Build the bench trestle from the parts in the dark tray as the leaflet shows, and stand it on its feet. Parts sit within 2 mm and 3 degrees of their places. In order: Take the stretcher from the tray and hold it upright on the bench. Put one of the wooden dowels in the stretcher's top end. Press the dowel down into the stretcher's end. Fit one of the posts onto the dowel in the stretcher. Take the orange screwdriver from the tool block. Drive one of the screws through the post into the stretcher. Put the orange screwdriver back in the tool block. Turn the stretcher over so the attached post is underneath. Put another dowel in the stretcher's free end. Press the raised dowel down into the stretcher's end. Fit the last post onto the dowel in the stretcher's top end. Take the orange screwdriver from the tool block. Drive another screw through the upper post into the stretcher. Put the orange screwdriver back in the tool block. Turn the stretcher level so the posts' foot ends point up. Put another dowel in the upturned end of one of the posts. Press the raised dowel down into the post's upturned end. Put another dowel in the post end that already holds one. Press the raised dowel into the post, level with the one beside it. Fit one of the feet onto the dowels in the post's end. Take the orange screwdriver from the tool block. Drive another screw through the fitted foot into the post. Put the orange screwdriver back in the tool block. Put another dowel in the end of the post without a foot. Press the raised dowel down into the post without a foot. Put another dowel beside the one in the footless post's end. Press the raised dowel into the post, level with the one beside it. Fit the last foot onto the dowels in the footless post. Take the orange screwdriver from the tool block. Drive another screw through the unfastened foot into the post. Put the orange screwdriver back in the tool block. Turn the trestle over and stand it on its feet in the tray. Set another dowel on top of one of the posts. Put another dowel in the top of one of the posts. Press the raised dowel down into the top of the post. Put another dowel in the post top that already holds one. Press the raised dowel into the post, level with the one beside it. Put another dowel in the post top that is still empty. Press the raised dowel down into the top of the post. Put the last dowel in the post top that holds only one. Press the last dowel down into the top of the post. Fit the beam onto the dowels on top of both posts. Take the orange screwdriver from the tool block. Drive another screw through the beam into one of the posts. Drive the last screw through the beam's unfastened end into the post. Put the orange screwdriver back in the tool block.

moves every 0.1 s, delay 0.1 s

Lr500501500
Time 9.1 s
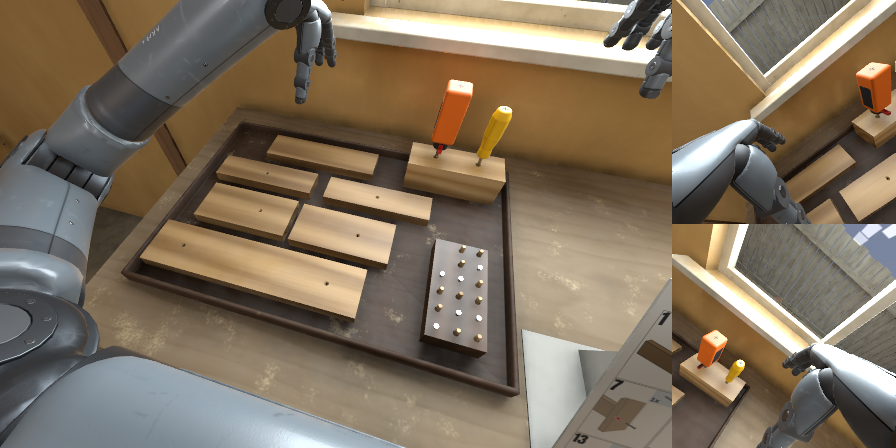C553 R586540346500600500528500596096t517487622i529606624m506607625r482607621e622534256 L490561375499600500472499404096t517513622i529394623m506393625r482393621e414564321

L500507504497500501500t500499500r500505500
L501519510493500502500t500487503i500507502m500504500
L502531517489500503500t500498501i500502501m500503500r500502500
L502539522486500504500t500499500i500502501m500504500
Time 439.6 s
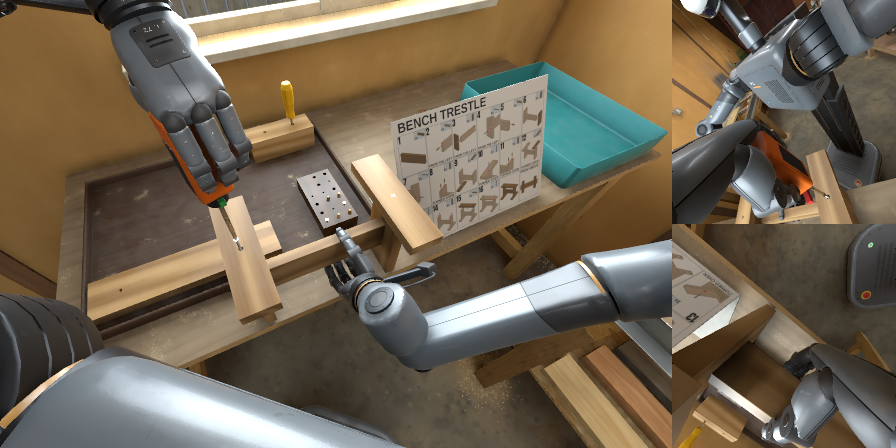C553 R502627336457503590502600498063t517507624i527586625m506587625r484587621e595559289 L461557318500600499433501575035t517479623i526427625m506427625r486433621e385518281

Ri501474497m497484497r496494500 L500509500
Ri501474497m497484497r496494500 L500506500
Ri501474497m497484497r496494500
Rt505549487i501474497m497484497r496494500 L499504501
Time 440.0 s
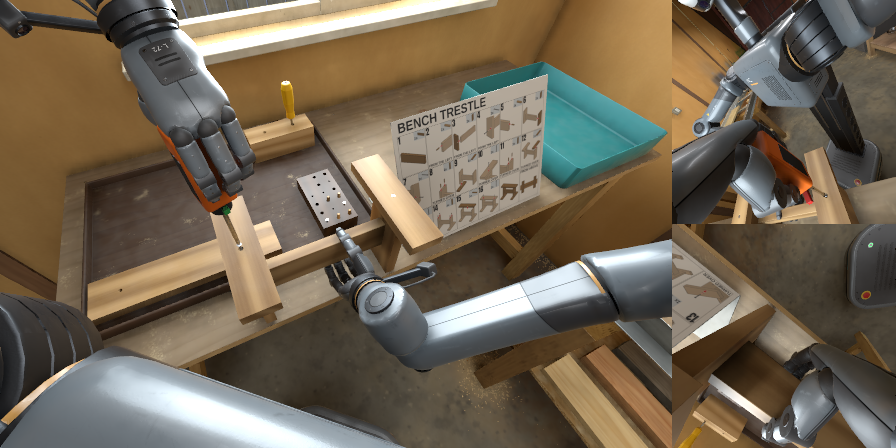C553 R502627336457503590502600498063t517507624i527586625m506587625r484587621e595559289 L462560318500600499433501575035t517479623i526427625m506427625r486433621e384519281

Ri501474497m497484497r496494500
Ri501474497m497484497r496494500
Ri501474497m497484497r496494500
Ri501474497m497484497r496494500
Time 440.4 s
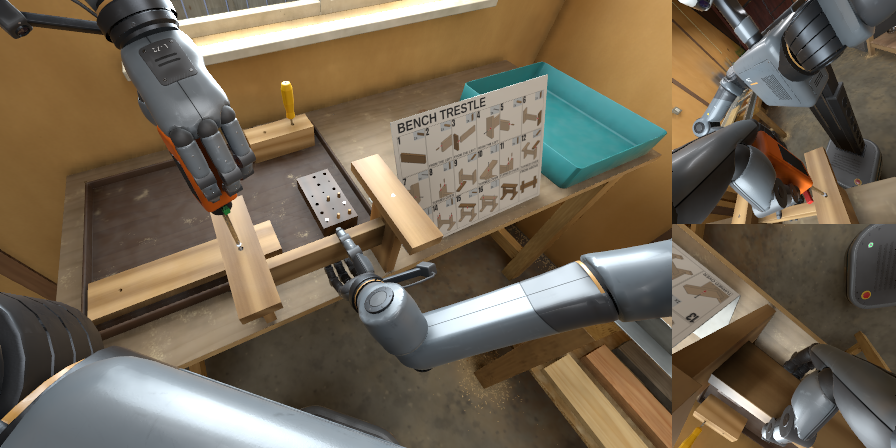C553 R501627336457503590502600498063t517507624i527586625m506587625r484587621e595559289 L461560318500600499433501574035t517479623i526427625m506427625r486433621e384519281

Ri501474497m497484497r496494500 L500506500
Ri501474497m497484497r496494500 L500508500
Ri501474497m497484497r496494500 L499510501
Ri501474497m497484497r496494500 L499511501t505457482m500516495
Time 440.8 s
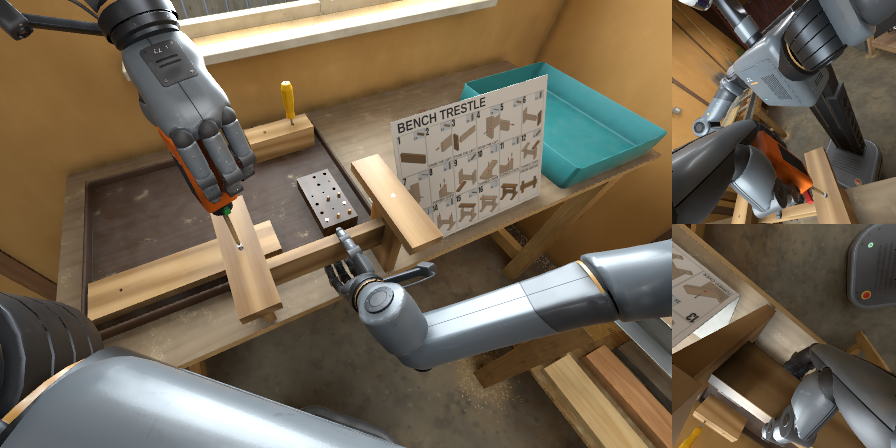C553 R502627336457503590502600498063t517507624i527586625m506587625r484587621e595559289 L462561318500600499433501574035t517479623i526427625m506427624r486433621e384519281

Ri501474497m497484497r496494500
Ri501474497m497484497r496494500 L499511501
Ri501474497m497484497r496494500 L499511501
Ri501474497m497484497r496494500 L499512501
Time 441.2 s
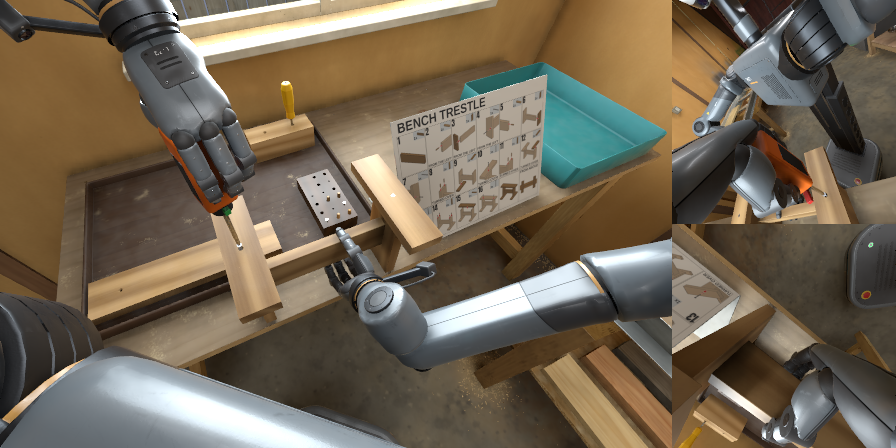C553 R501627336457503590502600498063t517507624i527586625m506587625r484587621e594559289 L462561318500600499433500574035t517479623i526427625m506427625r486433621e384519281

Ri501474497m497484497r496494500
Ri501474497m497484497r496494500
Ri501474497m497484497r496494500
Ri501474497m497484497r496494500 L499512501
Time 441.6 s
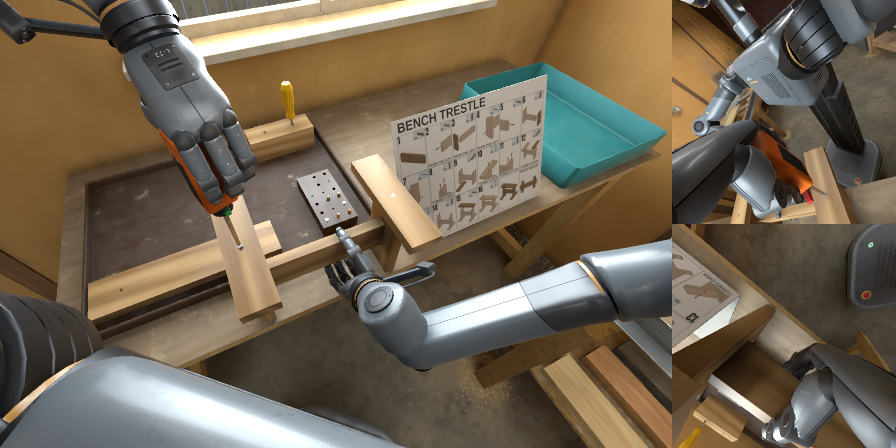C553 R501627336457503590502600498063t517507624i527586625m506587625r484587621e594559289 L462561318500600500433500574035t517479623i526427625m506427625r486433621e384519281

Ri501474497m497484497r496494500
Ri501474497m497484497r496494500
Ri501474497m497484497r496494500 L499512501
Ri501474497m497484497r496494500
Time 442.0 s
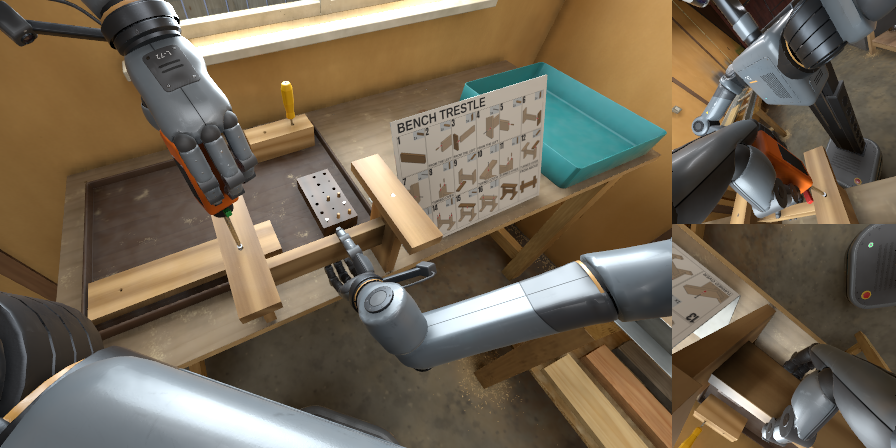C553 R501627336457503590502600498063t517507624i527586625m506587625r484587621e594559289 L462562318500600500433500574035t517479623i526427625m506427625r486433621e384519281

Ri501474497m497484497r496494500
Ri501474497m497484497r496494500 L499512501
Ri501474497m497484497r496494500
Ri501474497m497484497r496494500
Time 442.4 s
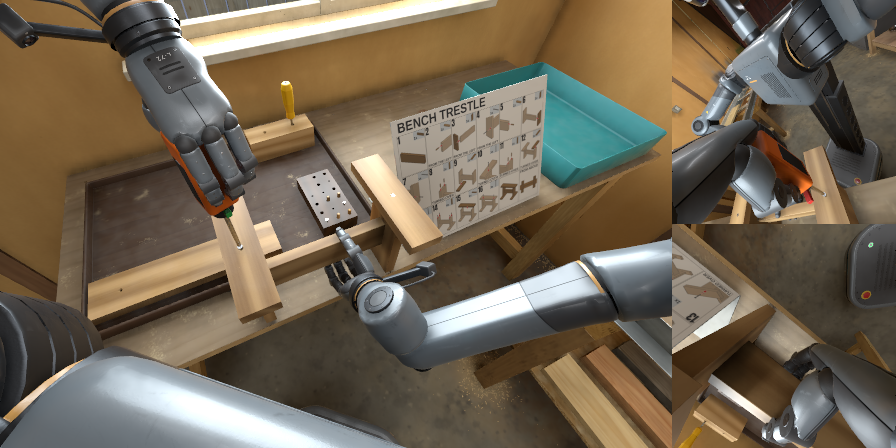C553 R501627336457503590502600498063t517507624i527586625m506587625r484587621e594559289 L462562318500600500433500574035t517479623i526427625m506427625r486433621e384519281

Ri501474497m497484497r496494500
Rt504549487i501474497m497484497r496494500 L499512501
Ri501474497m497484497r496494500
Ri501474497m497484497r496494500
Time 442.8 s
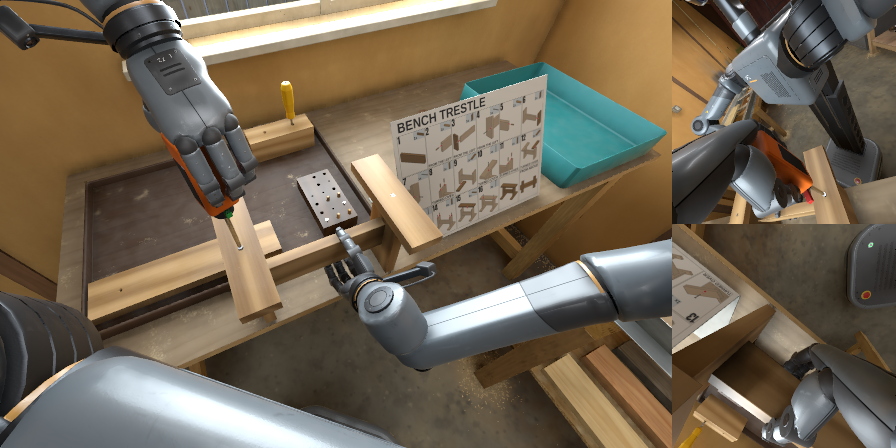C553 R501627336457503590502600498063t517507624i527586625m506587625r484587621e594559289 L462563318500600500433500574035t518479623i526427625m506427624r486433621e384519281

Ri501474497m497484497r496494500 L499512501
Ri501474497m497484497r496494500
Ri501474497m497484497r496494500
Ri501474497m497484497r496494500
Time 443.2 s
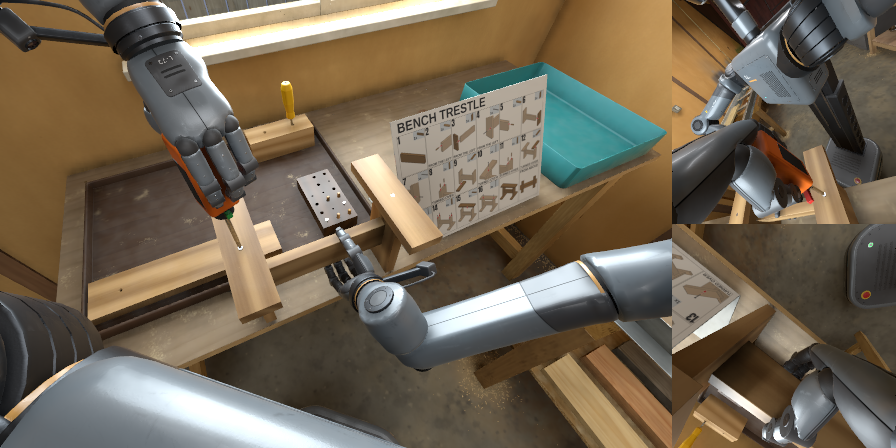C553 R501627336457503590501600498063t517507624i527586625m506587625r484587621e594559289 L462563318500600500432500574035t518479623i526427625m506427624r486433621e384519281

Ri501474497m497484497r496494500 L499512501
Ri501474497m497484497r496494500
Ri501474497m497484497r496494500
Ri501474497m497484497r496494500 L499512501
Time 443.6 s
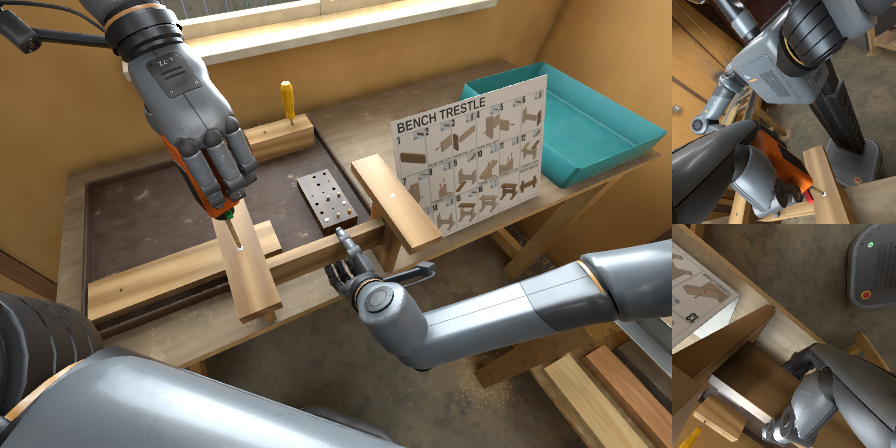C553 R501627336457503590501600498063t517507624i527586625m506587625r484587621e594559289 L462563318500600500432500574035t518479623i526427625m506427624r486433621e384519281

Ri501474497m497484497r496494500
Ri501474497m497484497r496494500
Ri501474497m497484497r496494500
Ri501474497m497484497r496494500 L499512501
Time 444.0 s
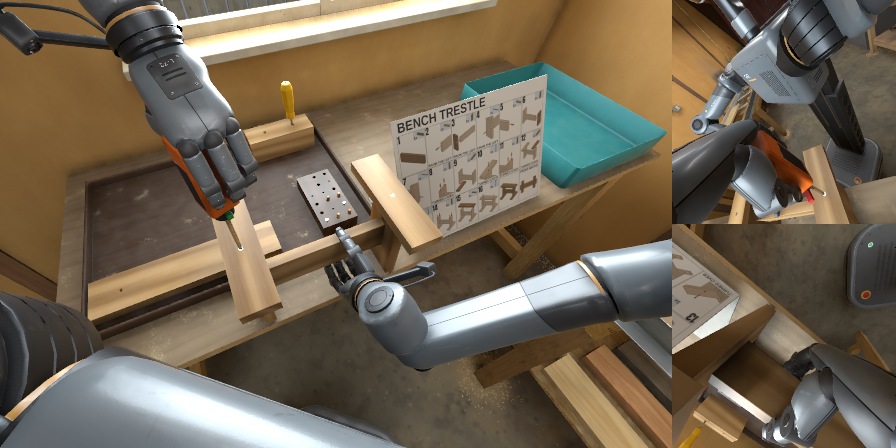C553 R501627336457503590501600498063t517507624i527586625m506587625r484587621e594559289 L462564318500600500432500574035t519479623i526427625m506428624r486433621e384519281

Ri501474497m497484497r496494500
Ri501474497m497484497r496494500
Ri501474497m497484497r496494500 L499512501
Ri501474497m497484497r496494500
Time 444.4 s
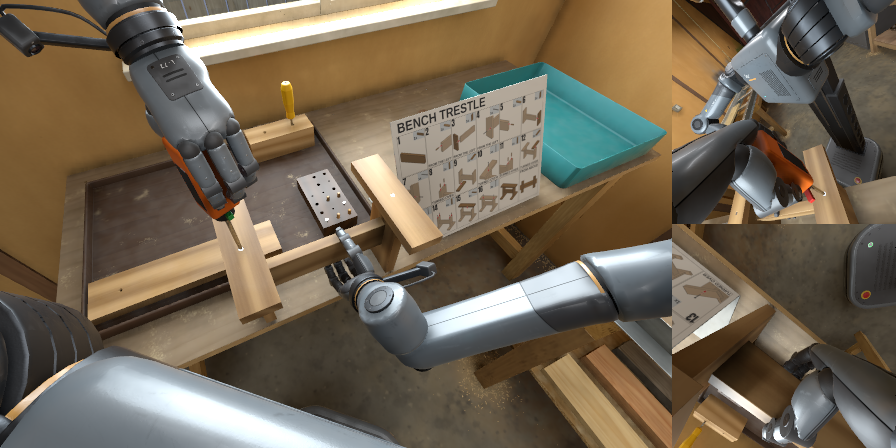C553 R501627336457503590501600498063t517507624i527586625m506587625r484587621e594559289 L462564318500600500432500573035t520479623i526427625m506428624r486433621e384519281

Ri501474497m497484497r496494500
Ri501474497m497484497r496494500 L499512500
Ri501474497m497484497r496494500
Ri501474497m497484497r496494500
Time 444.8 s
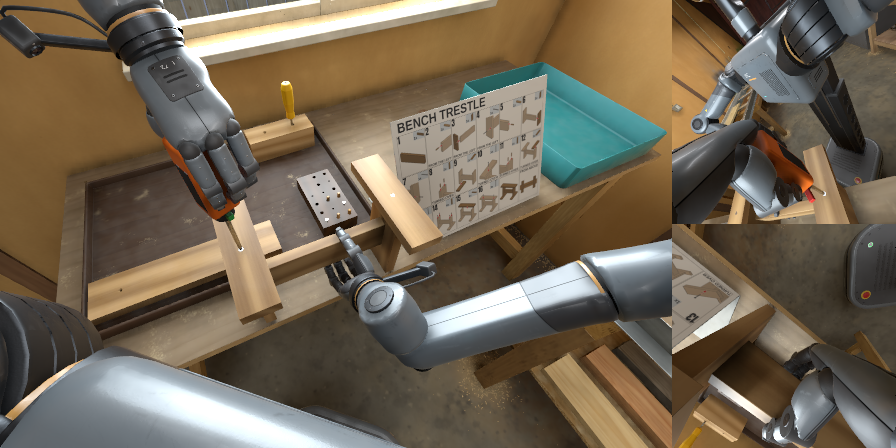C553 R501627336457503590501600498063t517507624i527586625m506587625r484587621e594559289 L462564318500600500432500573035t520479623i526427625m506428624r486433621e384519280

Ri501474497m497484497r496494500 L499512501
Ri501474497m497484497r496494500
Ri501474497m497484497r496494500
Ri501474497m497484497r496494500
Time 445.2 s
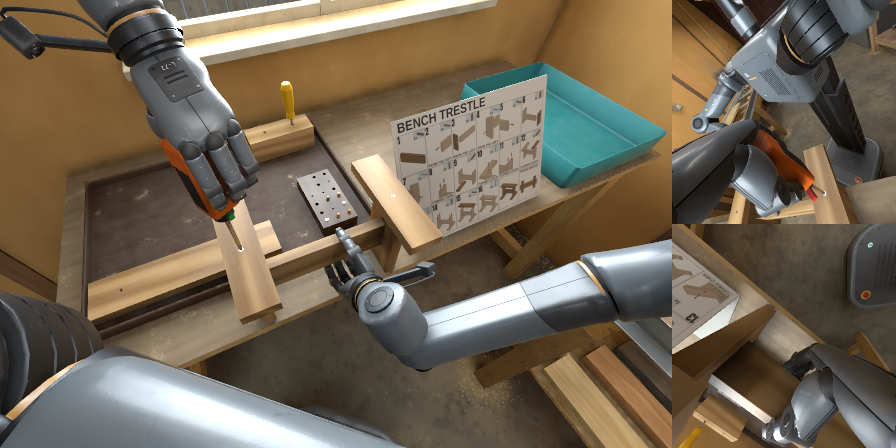C553 R501627336457503590501600498063t517507624i527586625m506587625r484587621e594559289 L462564318500600500432500573034t523479623i526427625m506430624r486433621e384519280

Ri501474497m497484497r496494500 L498513500
Ri501474497m497484497r496494500
Ri501474497m497484497r496494500
Ri501474497m497484497r496494500
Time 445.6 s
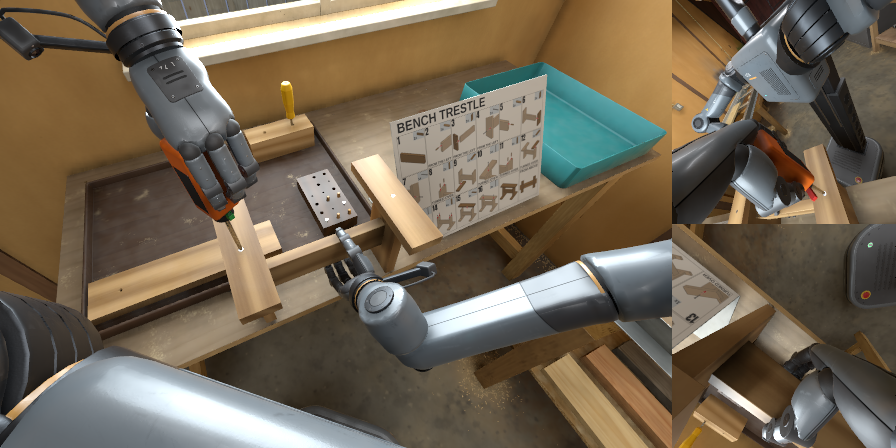C553 R501627336457503590501600498063t517507624i527586625m506587625r484587621e594559289 L462564318500600500431500573034t523479623i526427625m506430624r486433621e384519280

Ri501474497m497484497r496494500 L499512501
Ri501474497m497484497r496494500 L499507501
Ri501474497m497484497r496494500 L499501500
Ri501474497m497484497r496494500 L499495500
Rt505550487i501475497m497484497r496494500 L499489500
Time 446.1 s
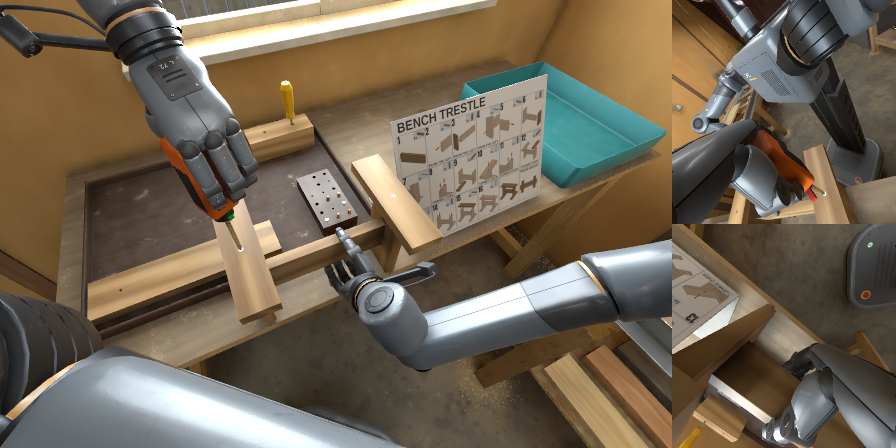C553 R501627336457503590501600498063t517507624i527586625m506587625r484587621e595559289 L461564318500600500432500573035t522479623i526427625m506429624r486433621e384519280

Ri501475497m497484497r496494500 L500482500t505457482m500517494
Ri501475497m497484497r496494500 L500478502500499500500
Ri501474497m497484497r496494500 L498483515500492500500
Ri501474497m497484497r496494500 L496491530499483500500
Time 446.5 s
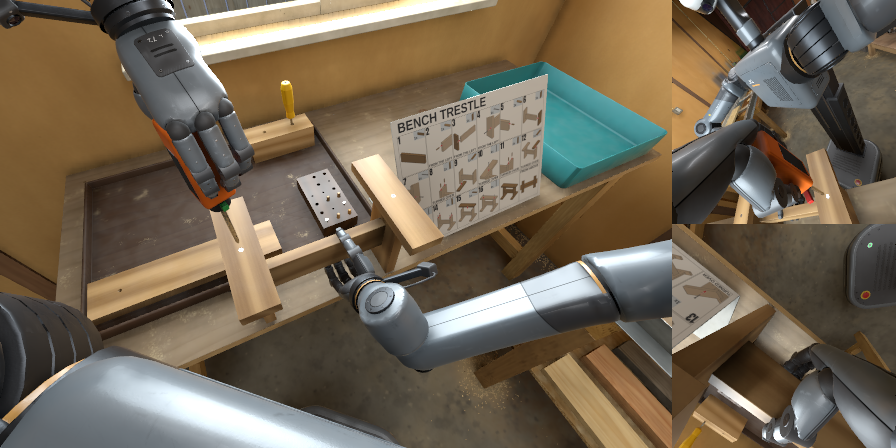C553 R502627336457503590501600498063t517507624i527586625m506587625r484587621e595559289 L461557318500600499433501574035t518479623i526427625m506427625r486433621e385518281

Ri501474497m497484497r496494500 L494494543499475500500t507457482i498527491
Ri501474497m497484497r496494500 L493494550500471500500
Ri501474497m497484497r496494500 L493493553501468500500
Ri501474497m497484497r496494500 L493495552501468500500
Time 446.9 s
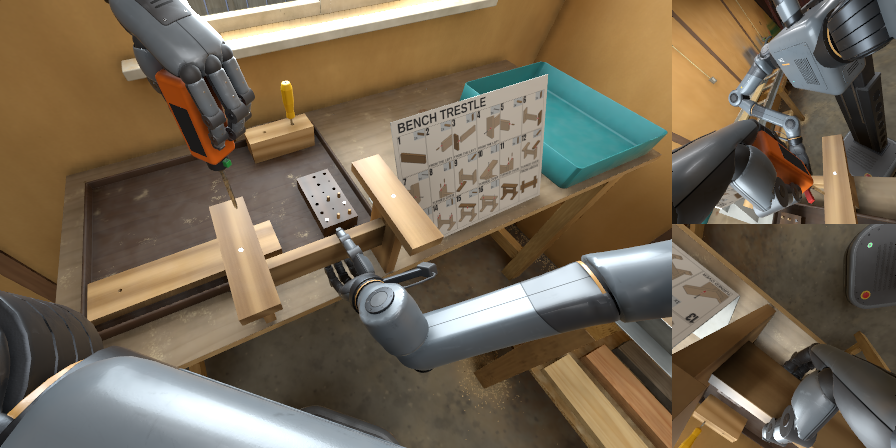C553 R502627336457503590501600498063t517507624i527586625m506587625r484587621e595559289 L459554335500600498412501547035t519479623i526427625m506427625r486433621e386518283

Ri501475497m497484497r496494500 L492498553501468499500
Ri501474497m497484497r496494500 L493501553501468499500t507457481
Ri501474497m497484497r496494500 L493504553500468500500
Ri501474497m497484497r496494500 L493507552500468500500
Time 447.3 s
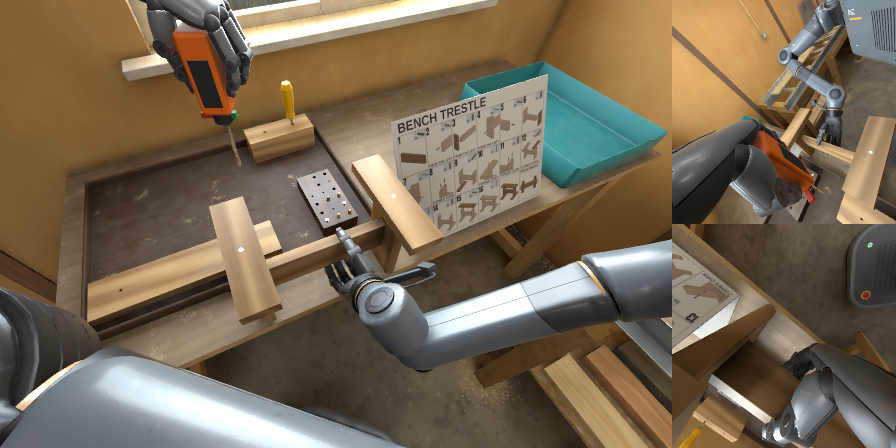C553 R502627336457503590501600498063t517507624i527586625m506587625r484587621e595559289 L456553358501600499400501501035t520479623i526427625m506428625r486433621e387518288

Ri501474497m497484497r496494500 L493511552501468500500
Ri501475497m497484497r496494500 L494514551502467500500e507500513
Ri501475497m497484497r496494500 L494517550502467500500
Ri501475497m497484497r496494500 L494518550502468500500
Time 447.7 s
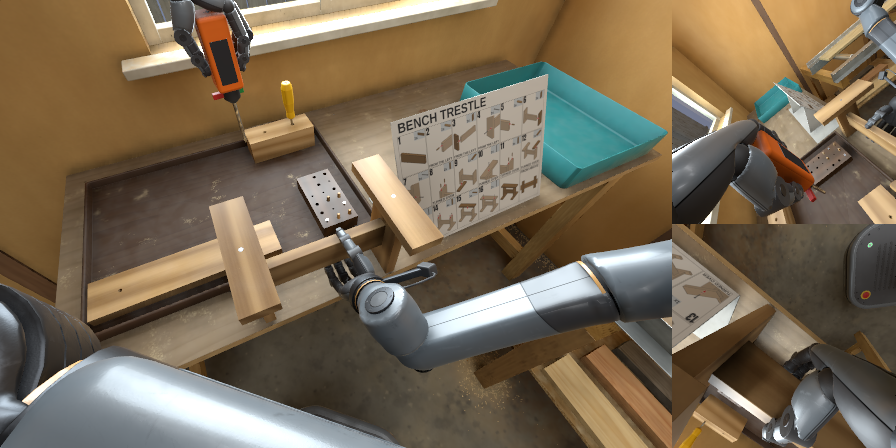C553 R502627336457503590501600498063t517507624i527586625m506587625r484587621e595559289 L453559380501600498411500455035t522479623i526427625m506428625r486433621e390519294

Ri501474497m497484497r496494500 L494522548501468500500
Ri501474497m497484497r496494500 L494524547501468500500
Ri501475497m497484497r496494500 L495526546501468500500
Ri501475497m497484497r496494500 L495527546501468500500
